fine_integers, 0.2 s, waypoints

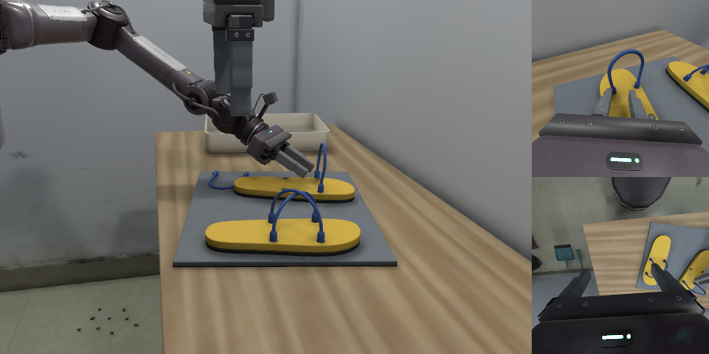R 462 -219 1122, 0 0 -100, 0 100 0, 110. L 680 167 881, 69 -56 -46, -63 -78 0, 30. Base. Camera 381 -739 1221, 21 91 -35, 97 -22 1
46238,-21860,112216,1,-31407,-14,11000,68036,16698,88101,22823,-8075,13887,2955,0,0,0

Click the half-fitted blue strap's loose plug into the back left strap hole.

46267,-21858,112188,1,-31392,-20,11000,68560,17957,88169,21648,-9442,13369,2955,-10,-2,0
